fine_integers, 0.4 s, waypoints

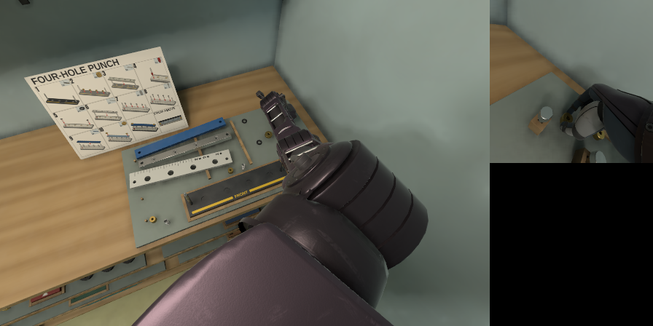R 382 -601 29, 17 -6 -98, -32 -95 0, 6, tips 13 26 104, 13 53 105, 5 37 58, -8 34 53, -18 33 48. Base. Head -48 60. Camera 95 -53 718, 33 -37 -87, -75 -67 0
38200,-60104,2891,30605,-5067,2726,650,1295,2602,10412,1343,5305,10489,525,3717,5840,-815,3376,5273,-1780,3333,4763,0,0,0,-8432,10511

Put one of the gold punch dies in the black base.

38091,-59536,6800,30765,-4398,2720,0,1391,3797,10044,1502,4094,10107,525,3717,5540,-810,3368,4944,-1773,3334,4461,-1,5,1,-8413,10499
